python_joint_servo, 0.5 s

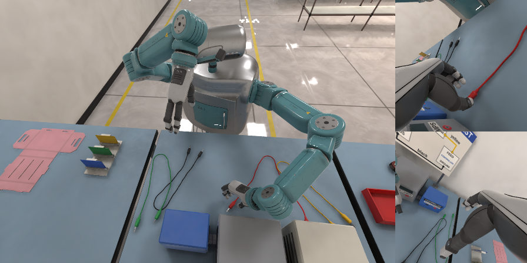R joints 139 -3 -62 70 76 -115 69, 494 45 1189, 0 0 -100, 100 0 0, 96, tips 15 -12 123, 21 106 124, 4 106 125. L joints -53 131 59 81 145 -73 -102, 551 254 865, 12 -6 -99, 43 90 0, 35, tips 15 -21 124, 21 -71 125, 4 -72 125. Torso joints 154. Base. Camera 810 245 1556, -57 -29 -77, -41 91 -4
right.servo_j([2.431, -0.054, -1.077, 1.226, 1.320, -2.008, 1.208])
right.gripper.move(0.096)
right.move_thumb(0.015, -0.012, 0.123)
right.move_index(0.021, 0.106, 0.124)
right.move_middle(0.004, 0.106, 0.125)
left.servo_j([-0.931, 2.291, 1.034, 1.410, 2.523, -1.281, -1.774])
left.gripper.move(0.035)
left.move_thumb(0.015, -0.021, 0.124)
left.move_index(0.021, -0.071, 0.125)
left.move_middle(0.004, -0.072, 0.125)
torso.move(0.154)
base.move(0.000, 0.000, 0.000)

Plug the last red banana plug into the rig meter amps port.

left.servo_j([-0.961, 2.266, 1.010, 1.448, 2.503, -1.160, -1.716])
left.gripper.move(0.022)
left.move_thumb(0.015, -0.027, 0.124)
left.move_index(0.021, -0.068, 0.125)
left.move_middle(0.004, -0.068, 0.125)
